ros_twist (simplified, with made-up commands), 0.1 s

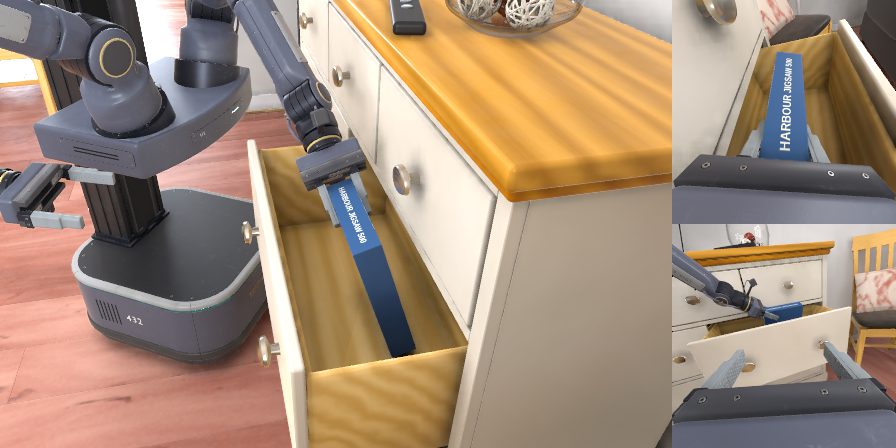R 196 -427 261, 96 28 -8, 28 -96 -5, 110. L 579 -264 221, 59 -59 -56, -80 -52 -29, 44. Camera 826 -985 737, -29 76 -58, 94 35 0

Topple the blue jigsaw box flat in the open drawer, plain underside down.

right_twist: {linear: {x: 0.000, y: 0.000, z: 0.000}, angular: {x: 0.00, y: 0.00, z: 0.00}}
right_gripper: {position: 0.110}
left_twist: {linear: {x: 0.064, y: -0.101, z: -0.036}, angular: {x: 0.32, y: -0.43, z: 0.00}}
left_gripper: {position: 0.040}
